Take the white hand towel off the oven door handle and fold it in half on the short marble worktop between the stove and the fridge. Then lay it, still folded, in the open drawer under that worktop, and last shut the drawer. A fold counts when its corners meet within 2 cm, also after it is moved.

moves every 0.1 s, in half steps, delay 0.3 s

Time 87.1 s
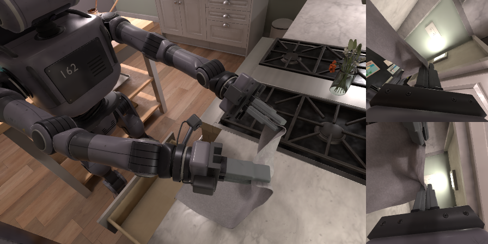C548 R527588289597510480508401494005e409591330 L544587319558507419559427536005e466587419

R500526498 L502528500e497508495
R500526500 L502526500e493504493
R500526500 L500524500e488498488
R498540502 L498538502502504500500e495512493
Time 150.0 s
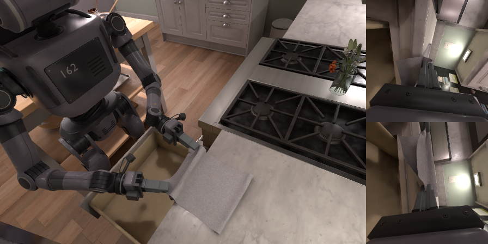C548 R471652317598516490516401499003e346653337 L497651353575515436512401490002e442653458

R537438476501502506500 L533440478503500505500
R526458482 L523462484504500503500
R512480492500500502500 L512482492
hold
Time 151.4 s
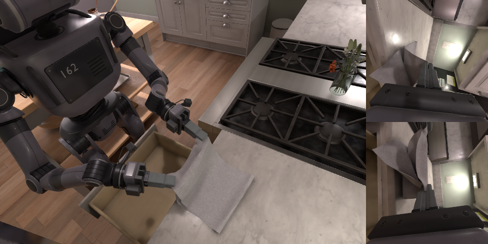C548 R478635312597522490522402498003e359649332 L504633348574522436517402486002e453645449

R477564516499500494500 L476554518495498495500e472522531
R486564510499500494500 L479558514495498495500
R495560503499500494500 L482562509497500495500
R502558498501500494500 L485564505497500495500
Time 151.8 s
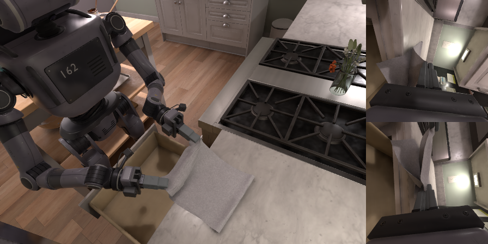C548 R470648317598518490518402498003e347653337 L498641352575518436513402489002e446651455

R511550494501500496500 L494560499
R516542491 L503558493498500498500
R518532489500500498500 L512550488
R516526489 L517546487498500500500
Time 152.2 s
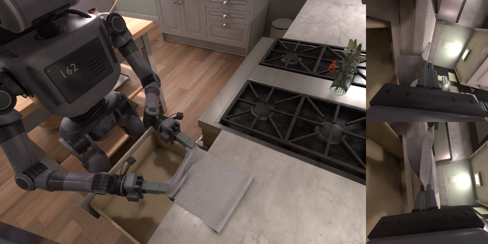C548 R469661318599513490513401499003e343653336 L494654354575513436510401492002e440654460

R512516490 L517536485
R509510496 L515528486
R504504499 L508514491
hold
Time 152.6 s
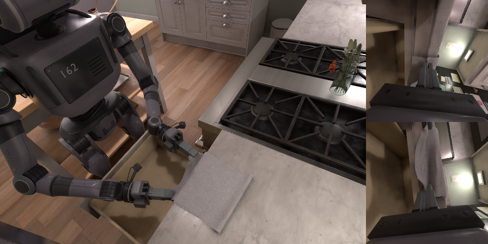C548 R472669316599511490511401498003e347650331 L496665353576511435508401493002e438655458

R500500500
hold
hold
R500500500498500500511
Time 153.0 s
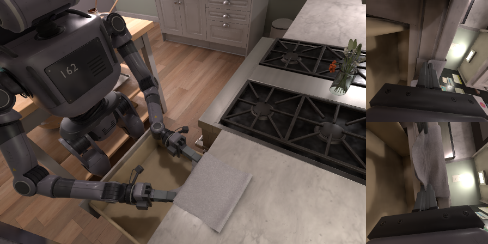C548 R473670315599511490511401499003e349649330 L498669351576511435508401493002e439654455

hold
hold
hold
hold
R500506502 L500502500
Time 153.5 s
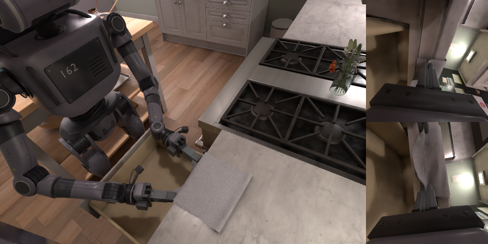C548 R473670315599511490511401499003e349649330 L498669351576511435508401493002e439654455

R500512502 L500504500
R499514504 L500506500
R499514504 L500506500
R499516504 L498506502
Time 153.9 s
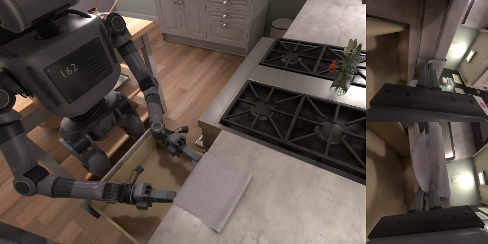C548 R473671315599511490511401499014e349650330 L498669351576511435508401493002e439654455

R500516502 L498506502
R500516502 L500506502
R499512504 L500506500
R500506502
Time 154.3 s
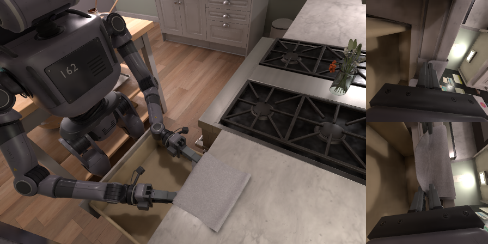C548 R473674316599511490511401499014e350649330 L497671351576511435508401493002e438654455

hold
hold
hold
hold
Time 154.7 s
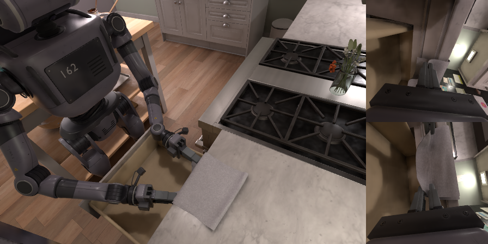C548 R473676316599511490511401499014e350649330 L497672351576511435508401493002e438654455

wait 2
R498504502
R498506502
R497508504
R499506504
R499506504
R500506502
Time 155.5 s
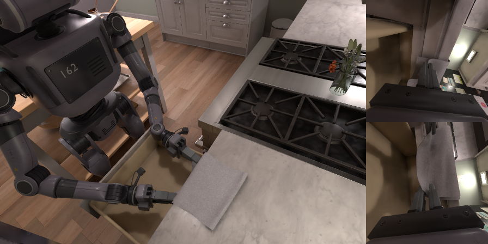C548 R473677316599511490511401499014e350650331 L497671351576511435508401493002e438654455

hold
hold
R500500500
hold
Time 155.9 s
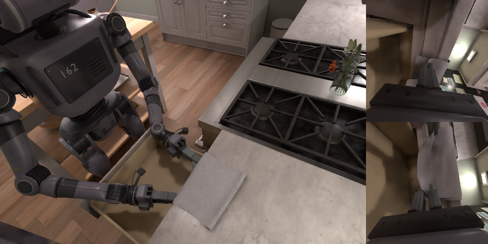C548 R472678317599511490511401499014e350650331 L497671351576511435508401493002e438654455

hold
R498500502
R497502506
R497502506
R497502506
R497502506
R497502506
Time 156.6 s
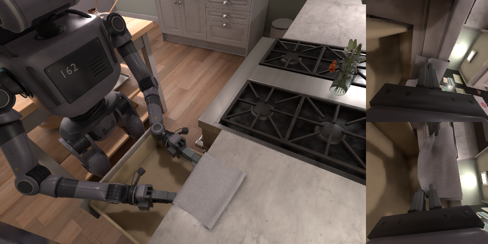C548 R472678318599511490511401499014e350650331 L497671351576511435508401493002e438654455

R499496504
R500490502
R500488500
R500490498
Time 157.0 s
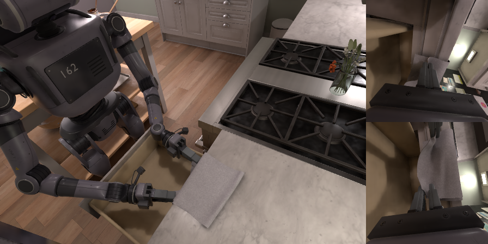C548 R471679319599511490511401499014e349651332 L497671351576511435508401493002e438654455

R500494500
hold
hold
hold
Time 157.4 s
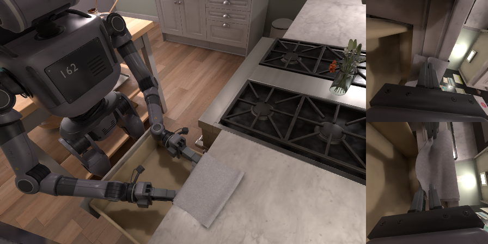C548 R471677319599511490511401499014e348651333 L497671351576511435508401493002e438654455

R500500500500500498486
hold
hold
hold
hold
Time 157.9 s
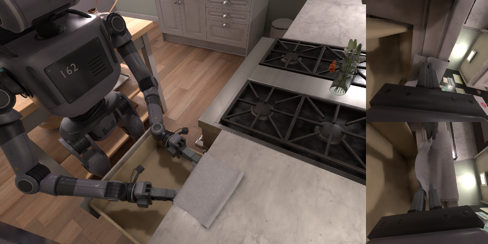C548 R471676319599511490511401499014e348651333 L497671351576511435508401493002e438654455

hold
R496492501 L497494504
R489480506 L493484507
R480464510 L488470512
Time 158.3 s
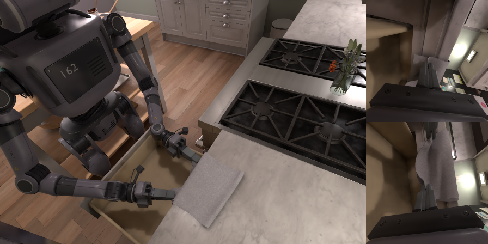C548 R471676319599510490510401499002e348651333 L497671351576511435508401493002e438654455

R475450514502500502500 L483458517
R473436511 L482450519502500500500
R476428510499500504500 L482444519504500503500
R483422505499500506500 L485436514503500505500
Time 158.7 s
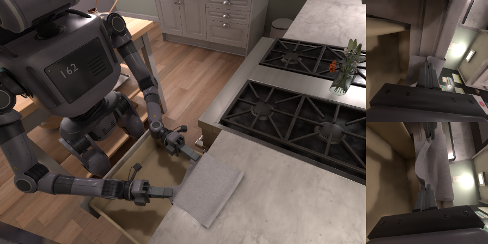C548 R469672320599510490510401499002e345652335 L496668352576511435509401493002e437655457

R494418497501500506500 L495430507503500505500e524492502
R504416491501500506500 L504424501505500505500
R511414486500502508500 L509422496505500505500
R519414485500502508500 L513420494505500505500
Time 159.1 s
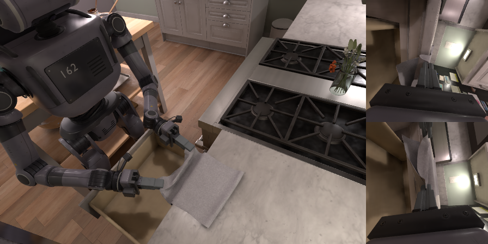C548 R464658323599514490514401499002e340656343 L492656356575514436511401491002e437655461

R526416482500500508500 L518420491505500505500
R526426482501500506500 L519426487505500505500
R521438484501500504500 L516438489
R514458488 L511458494502500502500
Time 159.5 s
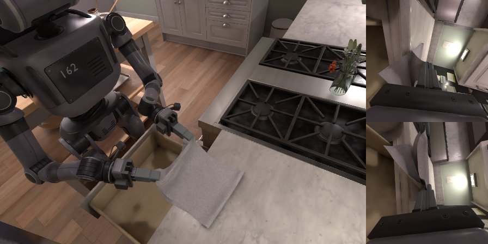C548 R466639320598519490519402498002e348656343 L493640355575519436514402488002e444652457

R507480495500500502500 L507482497
hold
hold
hold
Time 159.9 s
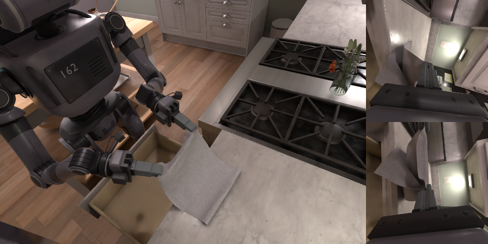C548 R471626317597522490522403497002e358652338 L497626353574522437517403485002e450647451

hold
hold
hold
hold
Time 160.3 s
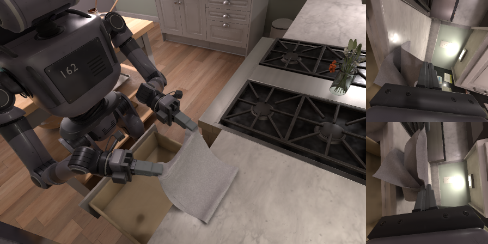C548 R471625317597523490523403498002e359652337 L497626353574523437517403485002e450647450

hold
hold
hold
hold
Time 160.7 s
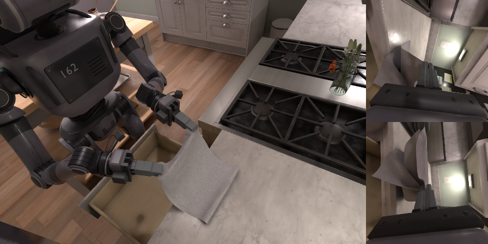C548 R471625317597523490523403498002e359652337 L497626353574523437517403485002e450647450

R498498500506500499500 L496488499505502495500
R494496499513502498500e502504511 L493472497510504490500
R486492499523502496500 L485450495517506483500
R482488499533502496500 L479436492525506476500
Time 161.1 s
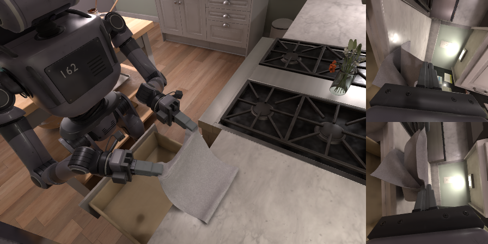C548 R471625317597523490523403498002e359652337 L497626353574523437517403485002e450647450

R482486501540504495500 L476426487529508473500
R481490503542504496500 L474426485530508471500
R484494507544504494500e504512533 L470430484532508471500
R486496512544504494500e508512536 L471438480532508469500
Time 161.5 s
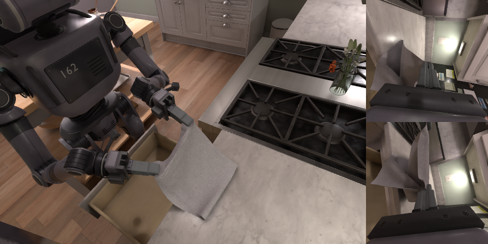C548 R469624317597522493520404482002e359653339 L494616351574521437505404473002e455642447

R485496514542504494500e505512538 L471440478532508469500
R485496514542504496500 L470442478530508471500
R487496516542504496500 L470442478530508471500
R489500516542502496500 L472448476530506471500
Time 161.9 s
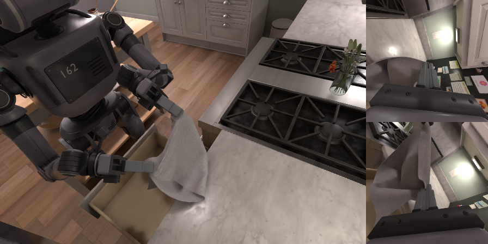C548 R465622319598519496515414452002e359655346 L489601348575521437483414452002e461632438

R493498517542502496500 L472458476530506471500
R495500517542502496500 L472466476527506473500
R496500520540504495500 L471472478525506474500
R496500520538504495500e502504531 L472476476525506474500
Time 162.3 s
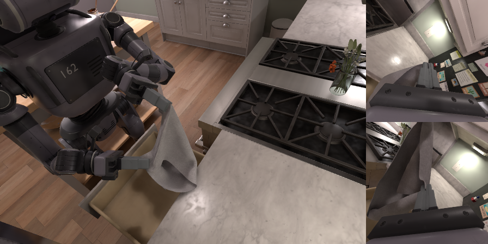C548 R462621322599516500511432427002e360657353 L483589343576519437464432436002e465620430

R496500520537502497500e493502517 L472478476526504472500
R496498520539500497500e488502508 L470476476526504472500
R496500520537502497500e486502508 L471476478523506474500
R497502518535502496500e491504517 L475478479522506478500
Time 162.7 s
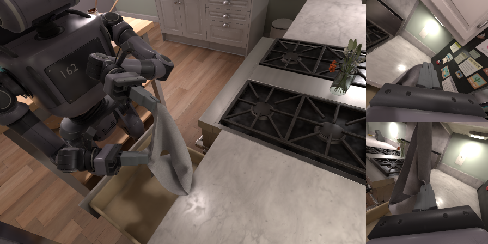C548 R461621326599512502507456410002e361658361 L477583338576518438450455426002e465611424

R497502514527500497500e495502513 L481482484515504483500
R499502508516500499500e495502505 L488486490510502488500
R499506504508500501500e496500499 L495492495
Re498500500 L498496498501500496500
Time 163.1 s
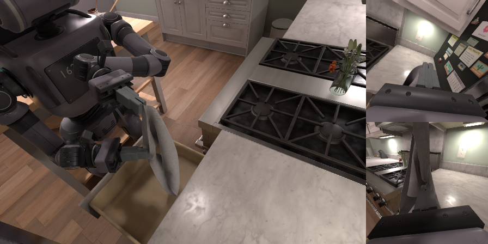C548 R461620330600508503505482402002e359658363 L471578333577516438442479422002e464603419

hold
L500496500
hold
hold
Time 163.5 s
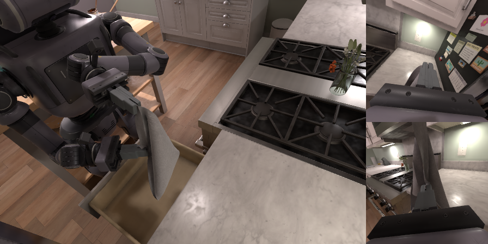C548 R461620331600506504504490401002e358659364 L470577331577515439440486421002e463601418

hold
hold
hold
hold
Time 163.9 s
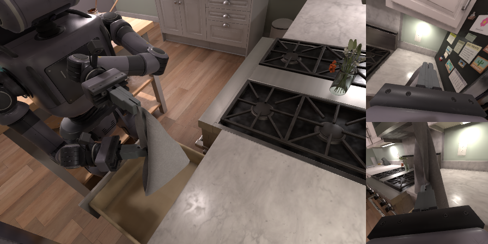C548 R461620331600506504504490401002e358659364 L470577331577515439440486421002e463601418

hold
hold
hold
hold
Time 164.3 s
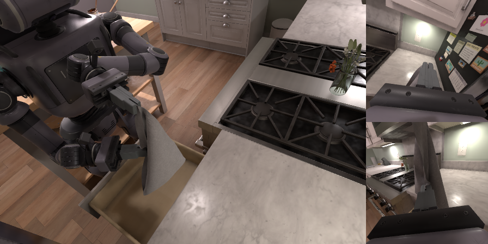C548 R461620331600506504504490401002e358659364 L470577331577515439440486421002e463601418

hold
hold
hold
hold
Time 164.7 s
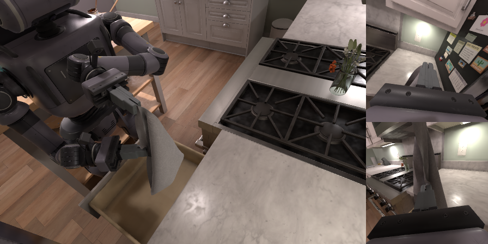C548 R461620331600506504504490401002e358659364 L470577331577515439440486421002e463601418

hold
hold
hold
hold
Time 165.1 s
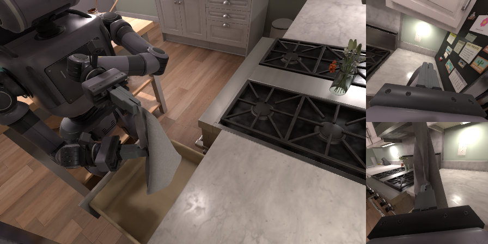C548 R461620331600506504504490401002e358659364 L470577331577515439440486421002e463601418

hold
hold
hold
hold
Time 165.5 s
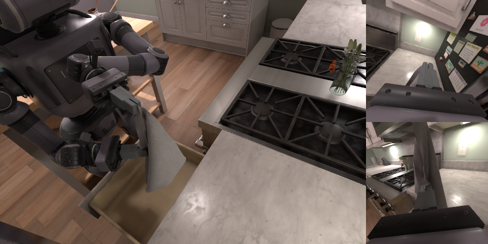C548 R461620331600506504504490401002e358659364 L470577331577515439440486421002e463601418

hold
hold
hold
hold
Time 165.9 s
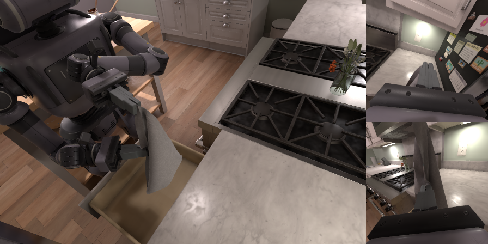C548 R461620331600506504504490401002e358659364 L470577331577515439440486421002e463601418

hold
hold
hold
hold
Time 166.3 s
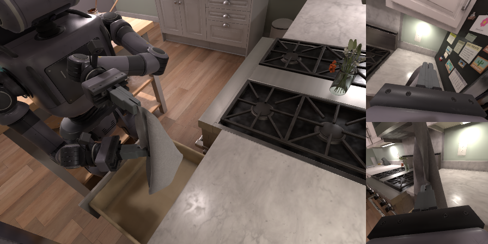C548 R461620331600506504504490401002e358659364 L470577331577515439440486421002e463601418

hold
hold
hold
hold
